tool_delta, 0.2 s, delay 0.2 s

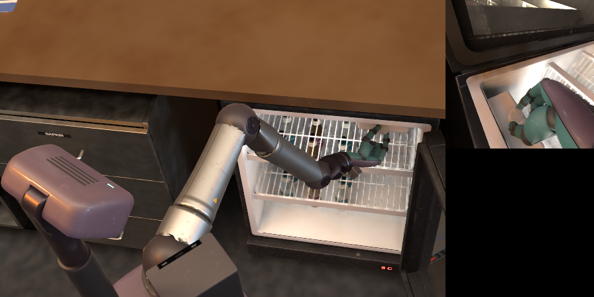R 238 1536 1182, 54 -28 79, 61 78 -14, 12, tips 15 28 124, 15 66 125, 6 45 63, -10 42 56, -22 42 51. Camera 2336, -11 79 60, 99 13 0

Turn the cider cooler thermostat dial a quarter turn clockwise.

R500500500499501503503t500497500i500503500m500500500r500499500l500500500
